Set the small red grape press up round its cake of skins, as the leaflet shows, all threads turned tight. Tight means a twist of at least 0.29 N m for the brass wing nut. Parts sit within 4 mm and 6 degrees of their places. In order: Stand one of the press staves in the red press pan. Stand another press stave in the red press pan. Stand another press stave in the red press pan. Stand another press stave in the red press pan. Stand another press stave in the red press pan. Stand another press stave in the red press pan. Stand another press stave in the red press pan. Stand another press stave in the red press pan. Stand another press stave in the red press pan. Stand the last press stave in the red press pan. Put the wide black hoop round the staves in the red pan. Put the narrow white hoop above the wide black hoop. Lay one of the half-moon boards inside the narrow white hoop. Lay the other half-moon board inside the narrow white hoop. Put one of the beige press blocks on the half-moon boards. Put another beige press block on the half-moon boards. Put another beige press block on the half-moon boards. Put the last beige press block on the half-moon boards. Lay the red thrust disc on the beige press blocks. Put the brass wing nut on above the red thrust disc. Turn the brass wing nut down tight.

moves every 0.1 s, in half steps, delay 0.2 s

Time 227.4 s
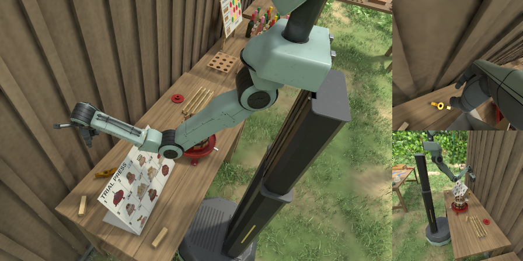C549 R402721418496598482478517596014t520533648i521579650m508552589r487548580e494695398

R498508491500492500500t500499500i500501500
R494518481500482500500t500495500i499505499
R493526471500474500500
R490530466500468500500t500496500i499504500
R489532464499464499500
R489532464497464500500
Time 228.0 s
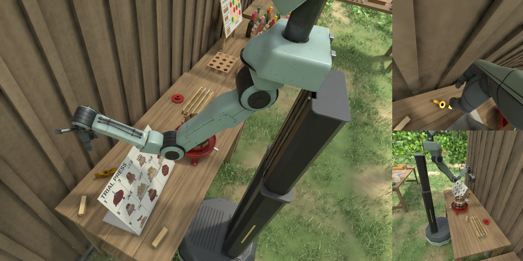C549 R401725414498598481467517593019t519529649i520583650m508552589r487548580e496696398

R489530464499466501500
R489530464500466500500
R489532464500466500500
R489532464499466501500
R490532463497466500500
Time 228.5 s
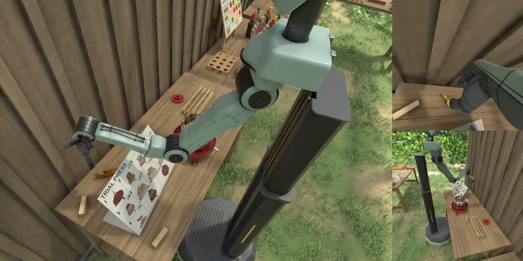C549 R398734403507598482435518574022t519528648i520585650m508552589r487548580e500699396

R489530464499466499500
R489532464500466500500
R489532464499466501500
R490534463499466501500
R490534463500466500500
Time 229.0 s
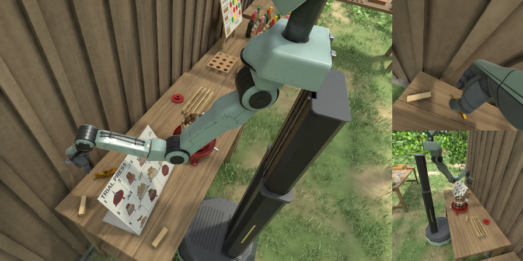C549 R396742393513598484416519551022t519528648i520585650m508552589r487548580e500699395

R490536463499466499500
R487538463499466499500
R489542464500466500500
R489546464499466501500
R490554466499470501500
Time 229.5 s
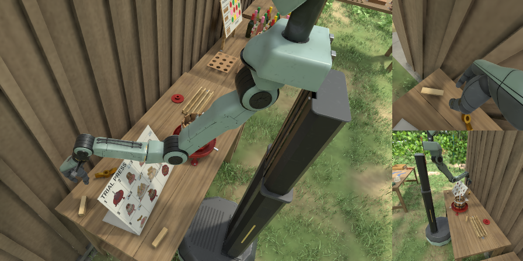C549 R393753383519598489404521520022t519528648i520585650m508552589r487548580e498697393

R493560471500474500500
R497554481500482500500
R498542491
R500522497499498501500
hold
